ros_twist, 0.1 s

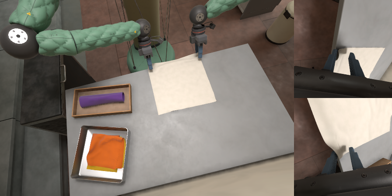R 528 -65 29, 53 1 -85, 85 1 53, 32. L 530 221 28, 51 1 -86, 86 0 51, 31. Base. Camera 1028 -109 830, -36 -2 -93, 21 97 -10

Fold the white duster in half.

right_twist: {linear: {x: 0.000, y: 0.000, z: 0.000}, angular: {x: 0.00, y: 0.00, z: -0.04}}
right_gripper: {position: 0.029}
left_twist: {linear: {x: 0.000, y: 0.000, z: 0.000}, angular: {x: 0.00, y: 0.00, z: 0.00}}
left_gripper: {position: 0.031}
cmd_vel: {linear: {x: 0.000, y: 0.000}, angular: {z: 0.00}}
